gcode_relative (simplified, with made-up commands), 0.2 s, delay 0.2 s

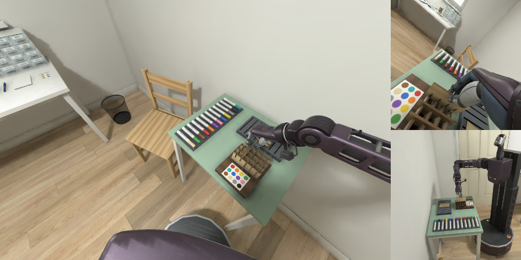R 444 -103 128, -2 8 -100, 55 83 6, 0, tips 12 33 105, 21 45 106, 6 46 105, -9 36 47, -18 35 43. Base. Camera 123 19 570, 59 18 -79, 28 -96 0

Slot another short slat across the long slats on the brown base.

G91 G1 X-0.9 Y0.4 Z-5.5
